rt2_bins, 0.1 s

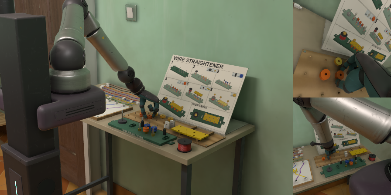R 566 128 16, 0 0 -100, 91 -42 0, 12, tips 15 28 124, 15 66 125, 6 43 74, -10 40 66, -21 39 59. Base. Camera -634 -1068 632, 67 68 -30, 71 -70 0

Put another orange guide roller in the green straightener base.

0 128 128 130 128 128 128 255 128 128 128 128 128 128 128 128 128 128 128 128 128 128 127 128 128 128
